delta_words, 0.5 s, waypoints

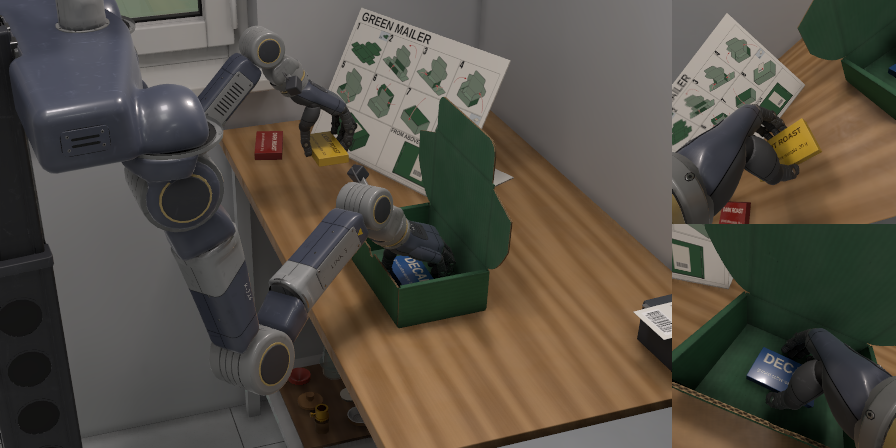R 124 947 1496, -9 94 33, 95 -2 32, 70, tips 15 4 124, 21 89 125, 4 89 126, -12 95 121, -27 92 108. L -21 842 1757, 0 100 0, -95 0 -32, 52, tips 13 -12 124, 21 -79 125, 4 -80 125, -13 -80 122, -28 -75 109. Base. Camera 1769, 0 50 87, 100 0 0

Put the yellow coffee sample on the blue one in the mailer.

R up 90 near 10 tipleft 1 close 7t500505500i500496500m500496500r500495501l500496501 L right 8 near 10 tipaway 0 close 14t502473495i499515498m500508499r500504500l500500500 B500500500
